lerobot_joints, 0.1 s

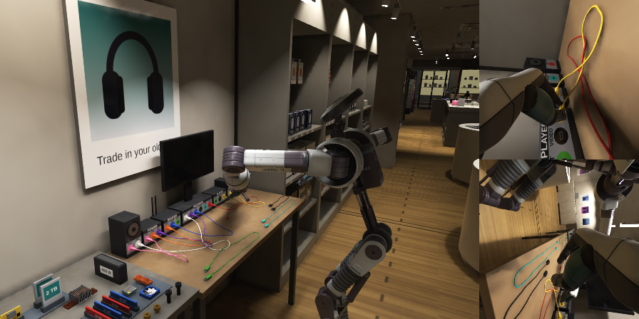R joints 98 104 -101 129 149 -47 -151, 417 -342 138, 61 44 -66, -50 86 12, 16, tips 21 33 153, 23 84 155, 9 54 92. L joints 115 29 -125 101 -11 -25 55, 802 -44 58, 75 -3 -66, -7 99 -12, 3, tips 22 -41 155, 24 -73 157, 9 -56 79. Torso joints 488. Base. Camera -318 1760 835, 49 -84 -24, -86 -50 1
{"right_j1.pos": 97.6, "right_j2.pos": 104.2, "right_j3.pos": -101.2, "right_j4.pos": 128.5, "right_j5.pos": 148.7, "right_j6.pos": -46.9, "right_j7.pos": -151.3, "right_grip.pos": 13, "right_thumb_x.pos": 21.0, "right_thumb_y.pos": 32.6, "right_thumb_z.pos": 153.1, "right_index_x.pos": 23.2, "right_index_y.pos": 83.6, "right_index_z.pos": 154.5, "right_middle_x.pos": 8.8, "right_middle_y.pos": 54.2, "right_middle_z.pos": 92.4, "left_j1.pos": 115.3, "left_j2.pos": 28.9, "left_j3.pos": -124.9, "left_j4.pos": 100.5, "left_j5.pos": -10.6, "left_j6.pos": -25.0, "left_j7.pos": 54.9, "left_grip.pos": 3, "left_thumb_x.pos": 21.7, "left_thumb_y.pos": -41.2, "left_thumb_z.pos": 154.6, "left_index_x.pos": 23.6, "left_index_y.pos": -73.1, "left_index_z.pos": 157.0, "left_middle_x.pos": 8.7, "left_middle_y.pos": -56.2, "left_middle_z.pos": 78.6, "t1.pos": 488.1, "forward.pos": 0.0, "left.pos": 0.0, "turn_left.pos": 0.0}

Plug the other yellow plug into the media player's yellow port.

{"right_j1.pos": 97.6, "right_j2.pos": 104.2, "right_j3.pos": -101.2, "right_j4.pos": 128.5, "right_j5.pos": 148.7, "right_j6.pos": -46.9, "right_j7.pos": -151.3, "right_grip.pos": 14, "right_thumb_x.pos": 21.3, "right_thumb_y.pos": 32.3, "right_thumb_z.pos": 153.1, "right_index_x.pos": 23.2, "right_index_y.pos": 83.6, "right_index_z.pos": 154.5, "right_middle_x.pos": 8.8, "right_middle_y.pos": 54.2, "right_middle_z.pos": 92.6, "left_j1.pos": 115.4, "left_j2.pos": 28.9, "left_j3.pos": -124.9, "left_j4.pos": 100.5, "left_j5.pos": -10.6, "left_j6.pos": -25.0, "left_j7.pos": 54.9, "left_grip.pos": 0, "left_thumb_x.pos": 23.5, "left_thumb_y.pos": -57.2, "left_thumb_z.pos": 150.6, "left_index_x.pos": 25.8, "left_index_y.pos": -57.3, "left_index_z.pos": 152.7, "left_middle_x.pos": 8.8, "left_middle_y.pos": -56.2, "left_middle_z.pos": 78.7, "t1.pos": 488.2, "forward.pos": 0.0, "left.pos": 0.0, "turn_left.pos": 0.0}
